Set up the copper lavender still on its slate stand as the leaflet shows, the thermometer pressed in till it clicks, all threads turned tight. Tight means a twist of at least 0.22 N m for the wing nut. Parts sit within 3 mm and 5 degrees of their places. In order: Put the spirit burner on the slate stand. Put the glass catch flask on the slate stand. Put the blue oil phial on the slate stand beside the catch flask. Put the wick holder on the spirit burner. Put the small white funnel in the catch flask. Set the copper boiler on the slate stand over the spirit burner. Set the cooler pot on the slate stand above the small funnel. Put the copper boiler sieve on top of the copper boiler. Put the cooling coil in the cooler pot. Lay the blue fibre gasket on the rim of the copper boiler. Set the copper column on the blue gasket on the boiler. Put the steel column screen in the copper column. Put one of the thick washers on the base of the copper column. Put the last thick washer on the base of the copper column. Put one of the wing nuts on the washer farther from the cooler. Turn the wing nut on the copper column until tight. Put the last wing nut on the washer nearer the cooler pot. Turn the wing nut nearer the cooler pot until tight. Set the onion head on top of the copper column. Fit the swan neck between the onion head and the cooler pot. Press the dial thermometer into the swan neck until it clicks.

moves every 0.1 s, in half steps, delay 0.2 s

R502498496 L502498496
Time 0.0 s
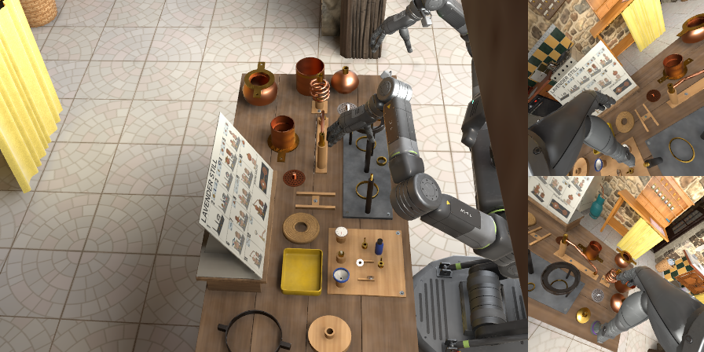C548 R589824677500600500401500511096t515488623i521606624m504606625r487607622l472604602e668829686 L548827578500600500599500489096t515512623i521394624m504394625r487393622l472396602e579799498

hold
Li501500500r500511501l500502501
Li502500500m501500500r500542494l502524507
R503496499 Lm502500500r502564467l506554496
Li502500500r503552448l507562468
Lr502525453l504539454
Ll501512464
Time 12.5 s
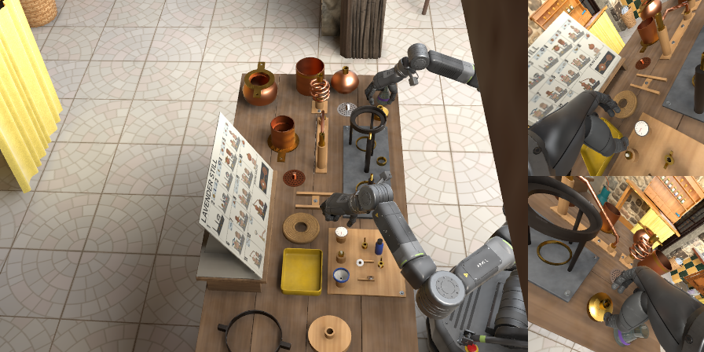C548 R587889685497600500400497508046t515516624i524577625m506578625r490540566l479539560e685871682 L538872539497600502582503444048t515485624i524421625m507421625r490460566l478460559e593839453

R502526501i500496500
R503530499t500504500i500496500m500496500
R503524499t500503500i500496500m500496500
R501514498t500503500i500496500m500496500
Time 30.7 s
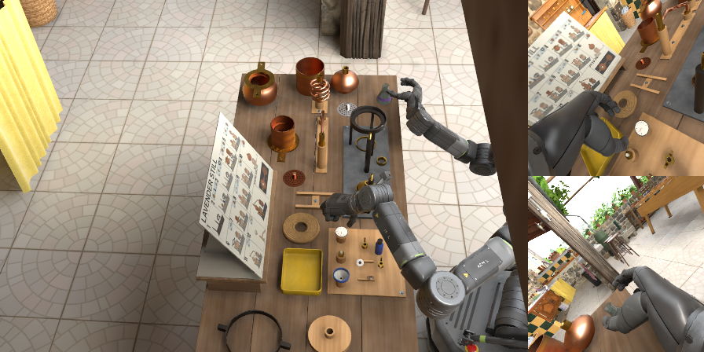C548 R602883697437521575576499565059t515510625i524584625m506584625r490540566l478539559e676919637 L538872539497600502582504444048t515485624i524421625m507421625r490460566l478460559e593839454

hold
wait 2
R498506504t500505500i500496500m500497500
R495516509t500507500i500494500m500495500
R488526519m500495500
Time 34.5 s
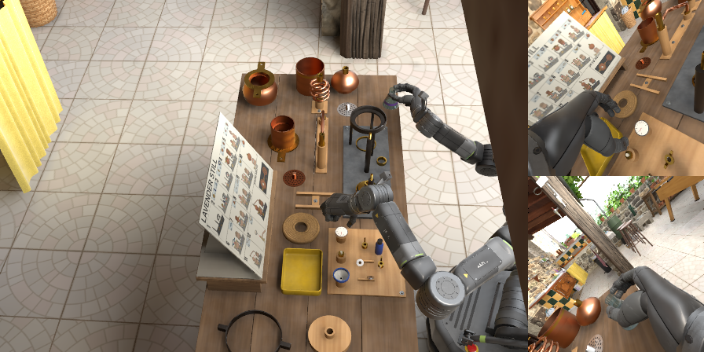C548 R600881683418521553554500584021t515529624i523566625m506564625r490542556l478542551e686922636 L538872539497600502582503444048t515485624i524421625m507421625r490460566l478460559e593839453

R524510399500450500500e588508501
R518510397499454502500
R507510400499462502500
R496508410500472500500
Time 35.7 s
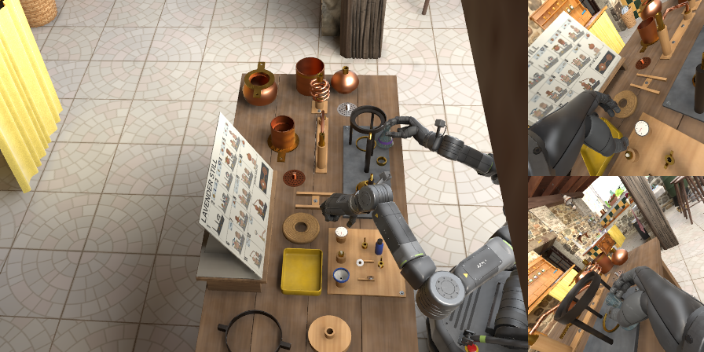C548 R583885644402521508508500600021t515529624i523566625m506564625r490542556l478542551e690925630 L538872539497600502582503444048t515485624i524421625m507421625r490460566l478460559e592839454

R449498507e453478529
R468498506e469484520
R485498503t500516496i499492498r500501500
R496496500
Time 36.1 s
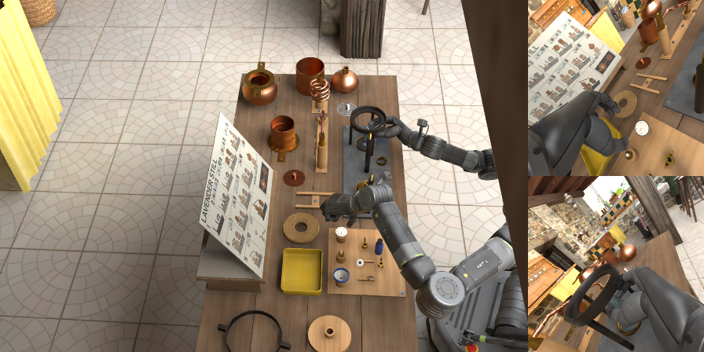C548 R573885645402521508508500600021t515529624i523566625m506564625r490542556l478542551e680922634 L538872539497600502582503444048t515485624i524421625m507421625r490460566l478460559e592839454

R500496500
hold
hold
hold
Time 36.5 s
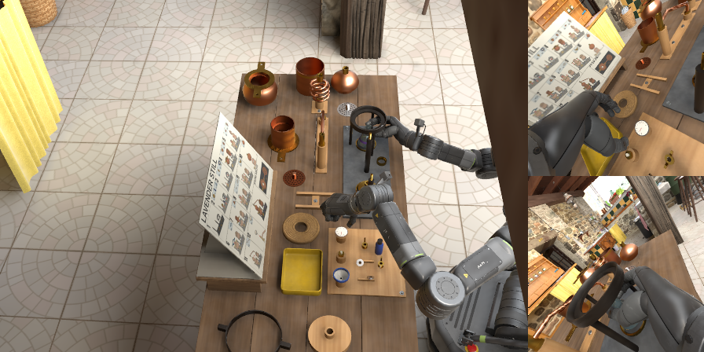C548 R572885645402521508508500600021t514528624i523565625m506564625r490543556l478542551e679921634 L538872539497600502583504444048t515485624i524421625m507421625r490460566l478460559e593839454

R502500501
R501502498
R501504498
R503506499
R503508499
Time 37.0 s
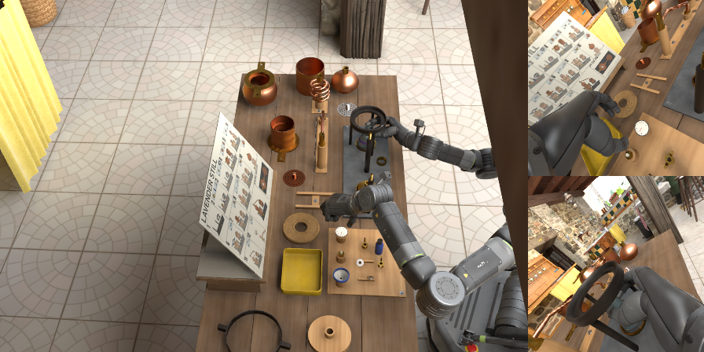C548 R572886645402521508508500600021t514528624i523565625m506564625r490543556l478542551e679921633 L538872539497600502582504444048t515485624i524421625m507421625r490460566l478460559e593839454

R502508501
R502508501
R502506501
R503506499
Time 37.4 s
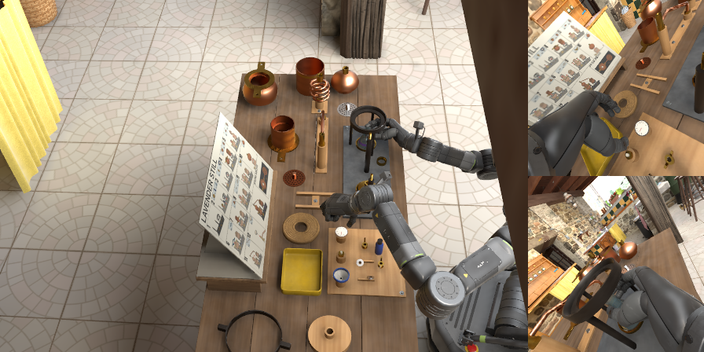C548 R572888645402520508508500600021t514529624i523565625m506564625r490543556l478542551e680922633 L538872539497600502582504444048t515485624i524421625m507421625r490460566l478460559e593839454

R502506501498500499500
R502498501500500500500
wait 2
R502498501498500499500
hold
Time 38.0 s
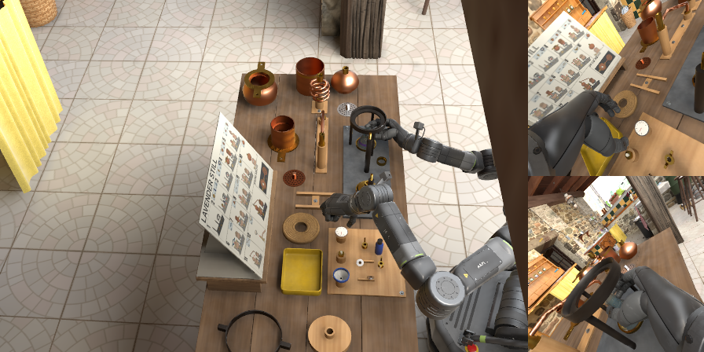C548 R572888645402520508508499600021t515529624i523566625m506565625r490543556l478542551e680922633 L538872539497600502582503444048t515485624i524421625m507421625r490460566l478460559e592839454

hold
Rt501511497i500494498m500494497
Rt500503499i500498499m500498499
Rt500499500i500501500m500501500
Rt500499500i500502500m500502500
Rt500499500i500502500m500502500
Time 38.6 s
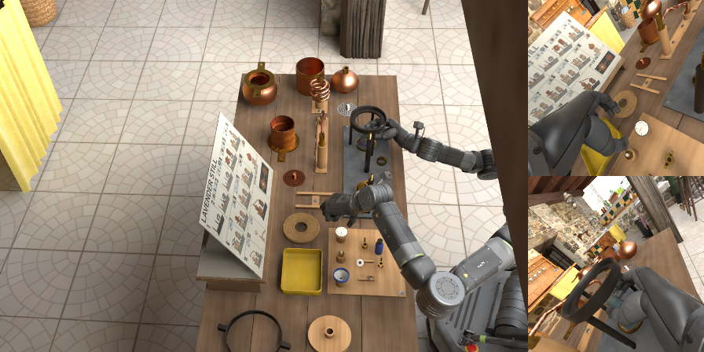C548 R572888645402521508508500600024t515527625i524567625m506566625r490543556l478542551e680922633 L538872539497600502582504444048t515485624i524421625m507421625r490460566l478460559e592839454

Rt500498500i500503500m500502500
Rt500497500i500503500m500503500
Rt500497500i500501500
Rr500499502l500499501
R504496502m500502500
Rm500502500
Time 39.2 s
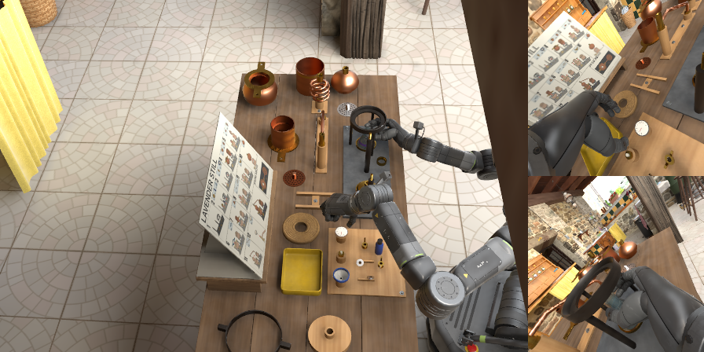C548 R572888645402521508508500600030t514524625i524570625m506568625r490543556l478541551e680922633 L538872539497600502583504444048t515485624i524421625m507421625r490460566l478460559e593839454

Rm500503500r500500502l501500501
Rm500503501l501500501
Rl501500502
Rm500503501l500500501
hold
R511498501
R522498500
R537498499m500502500
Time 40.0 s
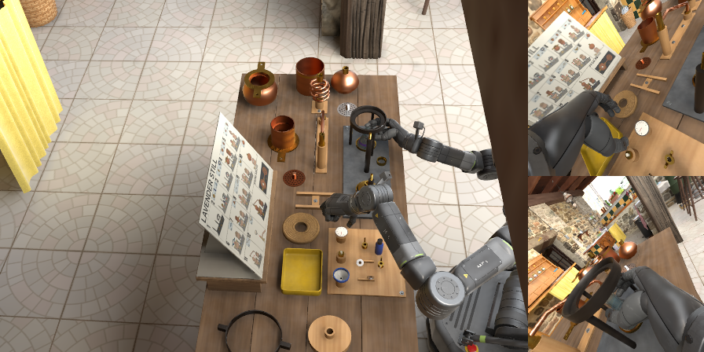C548 R572888645402521508508500600031t514523625i524569625m506569625r490542559l478540553e680922633 L538872539497600502583504444048t515485624i524421625m507421625r490460566l478460559e592839454

R549496497m500499500r500499502l500500502
R558496497r500500502l501498503
R561496496t501501500r500500502
R559498495r500500502l501499503
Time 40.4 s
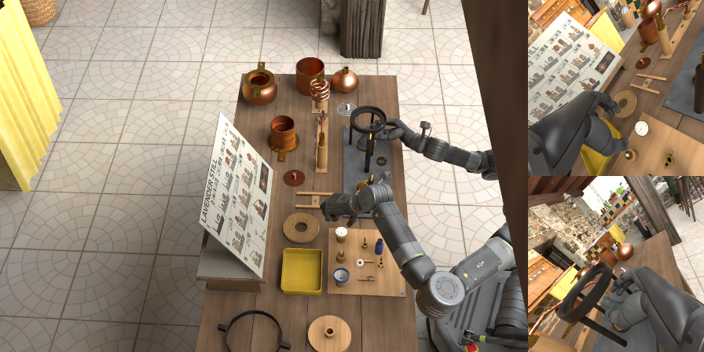C548 R580887644402521508508500600032t514523625i524569625m506571626r490542560l478540554e688924634 L538872539497600502582504444048t515485624i524421625m507421625r490460566l478460559e592839454

R558498497
R558496497r500500502l500500502
R556496496r500500502l500500502
R539488498503498504500
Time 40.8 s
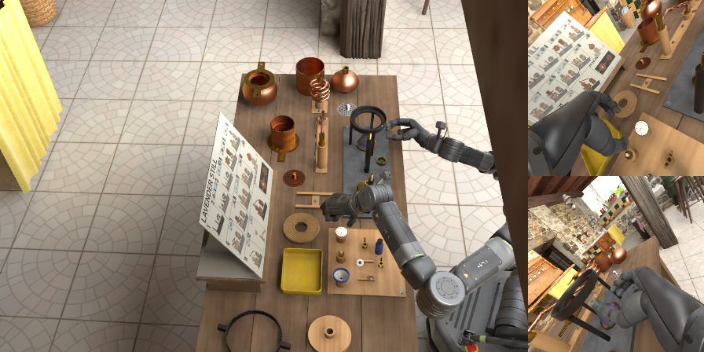C548 R593887643402521508508500600031t515524625i524569625m506570626r490542563l479539558e698925634 L538872539497600502582504444048t515485624i524421625m507421625r490460566l478460559e592839454

R516476499504498509500
R492452498509494521500r500499501
R473426495515490531500
R465402489522488541500
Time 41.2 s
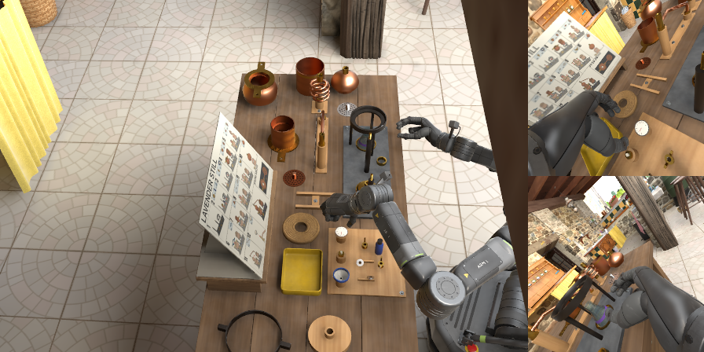C548 R599883643402516507507498600031t515524625i524569625m506570626r490542565l479539559e702924636 L538872539497600502582504444048t515485624i524421625m507421625r490460566l478460559e592839454

R466386480527484548500r500499501
R470380466529478552500
R475376457533474549500
R481382445537470546500
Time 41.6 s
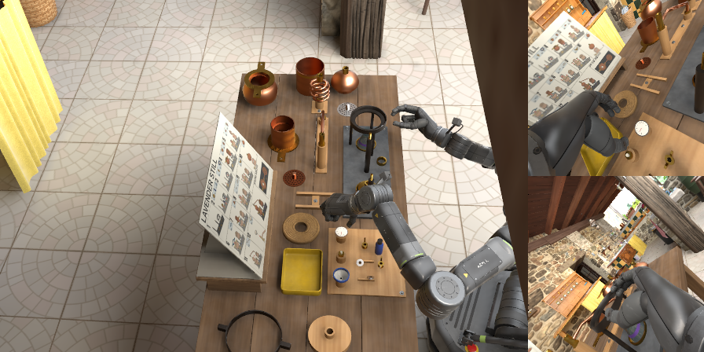C548 R591861639401486497499482598031t515524625i524569625m506570626r490540566l479539559e694922640 L538872539497600502582503444048t515485624i524421625m507421625r490460566l478460559e592839454

R485386433542466545500
R487396417548462539500
R488410406553460532500
R488428399559456524500
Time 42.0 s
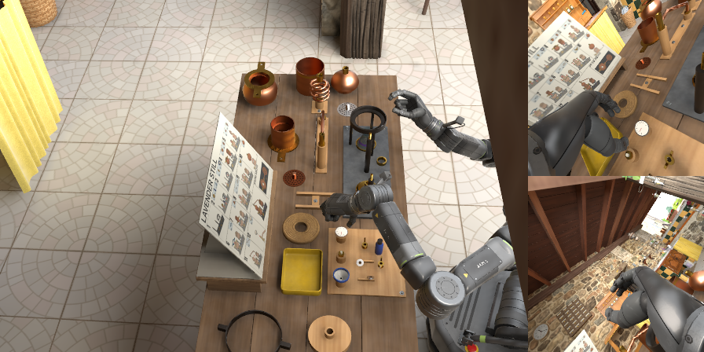C548 R587834623417459463487450585030t515524625i524569625m506570626r490540566l479539559e682916647 L538872539497600502582503444048t515485624i524421625m507421625r490460566l478460559e592839454

R483450394567456515500
R476476399569460502500
R467500413568466491500
R457520435567472481500
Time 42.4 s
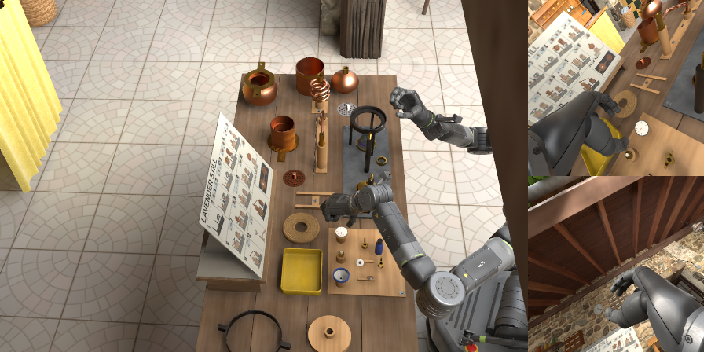C548 R584824602436472428475419553030t515524625i524569625m506570626r490540566l479539559e670905655 L538872539497600502582503444048t515485624i524421625m507421625r490460566l478460559e593839454

R448536457565482471500
R441548487563494461500e482320586
R433554519561504453500e490320562
R428554550557514448500e491340534
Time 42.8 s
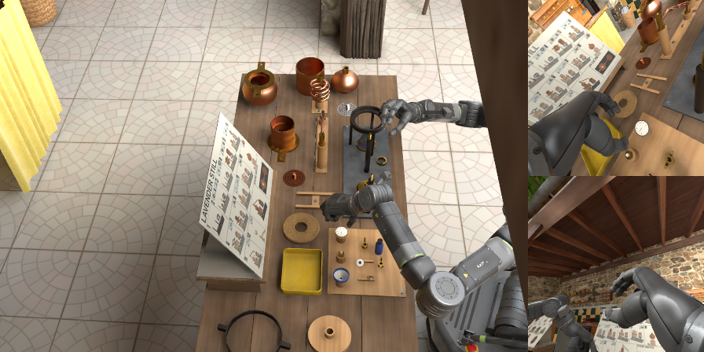C548 R573833588451526417452412501030t515524625i524569625m506570626r490540566l479539559e663875672 L538872539497600502583504444048t515485624i524421625m507421625r490460566l478460559e593839453

R427550579550526443500e491364513
R432542604544536442500e488388501
R440532618535542446500e489410492
R453522629529544450500
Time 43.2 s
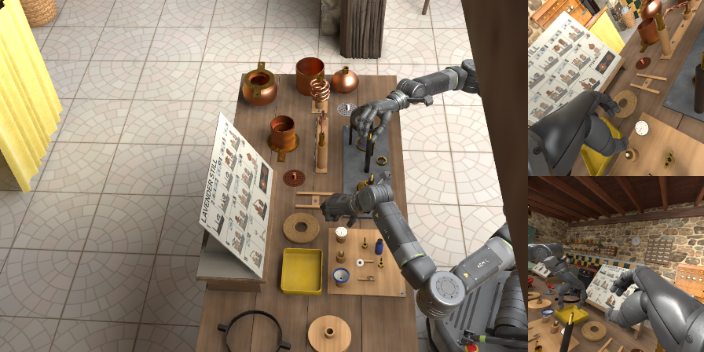C548 R560844600459566437424437483030t515524625i524569625m506570626r490540566l479539559e661847676 L538872539497600502583504444048t515485624i524421625m507421625r490460566l478460559e593839453

R464510633523546456500
R477506635517546459500
R485502637512548464500
R496498633509546466500e492460485
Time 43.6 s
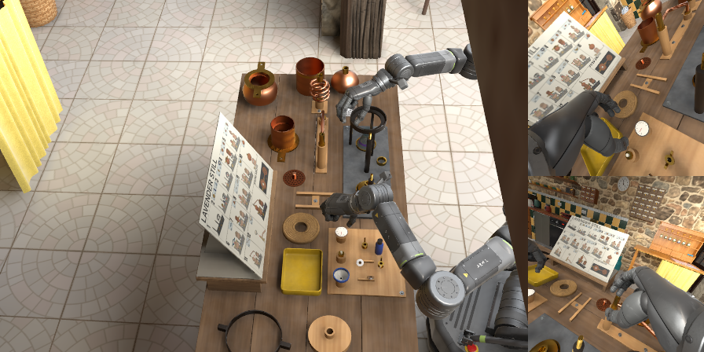C548 R550850631472589465404472504030t515524625i524569625m506570626r490540566l479539559e659835673 L538872539497600502582504444048t515485624i524421625m507421625r490460566l478460559e593838453

R505494624506542471500e492460485
R510492605504536480500
R512490585504530484500
R511494560502520488500
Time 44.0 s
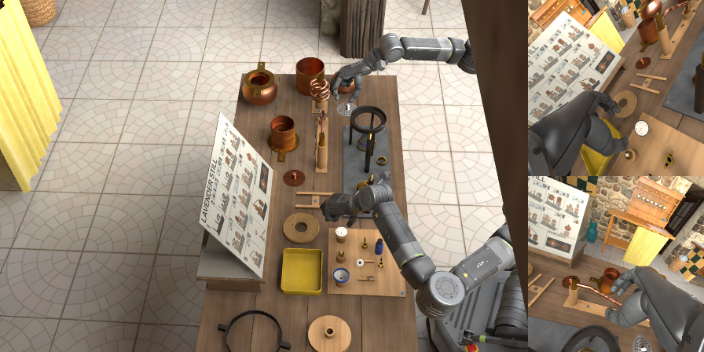C548 R550850657483595475406491533030t515524625i524569625m506570626r490540566l479539559e658827671 L538872539497600502583503444048t515485624i524421625m507421625r490460566l478460559e593839453

R509494539501514494500
R507496522502508496500
hold
R504498502500500500500
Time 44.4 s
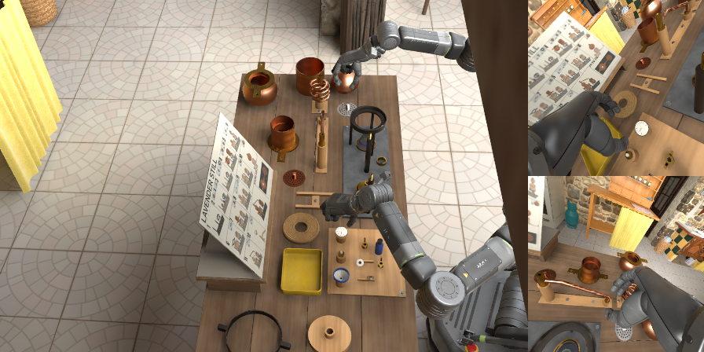C548 R552849667486597478410497543030t515524625i524569625m506570626r490540566l479539559e657826670 L538872539497600502582504444048t515485624i524421625m507421625r490460566l478460559e593839453

hold
hold
B500497503
B501489512
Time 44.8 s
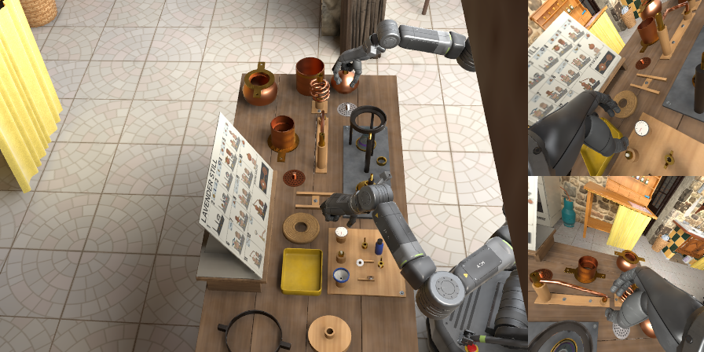C548 R552849667486597478410497543030t515524625i524569625m506570626r490540566l479539559e657826670 L538872539497600502582504444048t515485624i524421625m507421625r490460566l478460559e593839453

B502477525
B504465537
B506455548
B507447557
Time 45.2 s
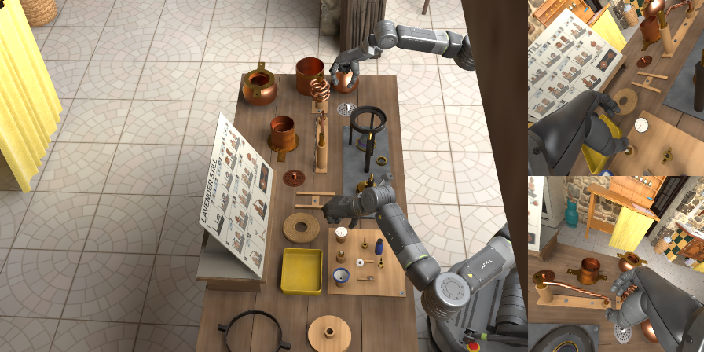C548 R548849665487597478408497538030t515524625i524569625m506570626r490540566l479539559e652826675 L541872537497600502585503448048t515485624i524421625m507421625r490460566l478460559e602839455

B508441563
B509438567
B509437568
B509438566
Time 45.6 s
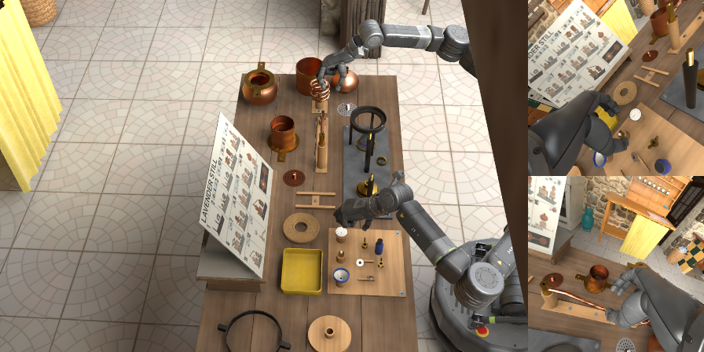C548 R535849661491597475402497521030t515524625i524569625m506570626r490540566l479539559e634826689 L552872533497600502593504464048t515485624i524421625m507421625r490460566l478460559e627839464

B508441563
B507448557
B506456548
B504465538
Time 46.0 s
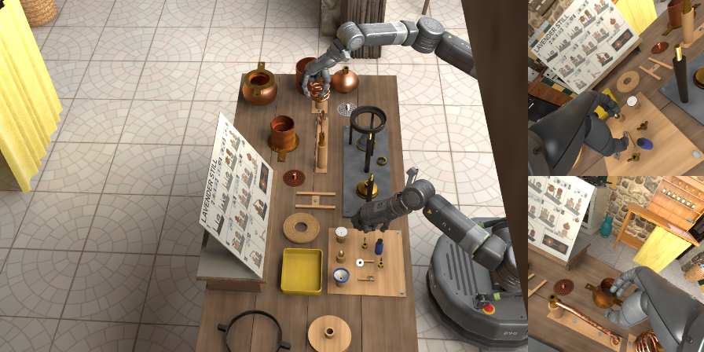C548 R523849653496596474400497502030t515524625i524569625m506570626r490540566l479539559e615826699 L564872531497600501599503483048t515485624i524421625m507421625r490460566l478460559e651839476

B502477525
B501489512
hold
hold
